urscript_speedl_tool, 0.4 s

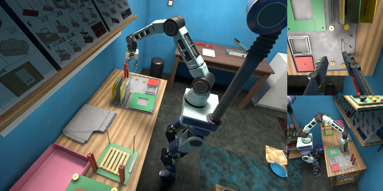R -51 701 1071, 0 99 14, -100 0 -2, 43. Base. Camera 928, 5 68 73, 100 -7 0

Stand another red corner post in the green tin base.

speedl(in_tool([-0.141, 0.147, 0.131, 0.07, -0.04, 0.46]), a=5)
rq_move(176)
set_base([0.000, 0.000, 0.000])
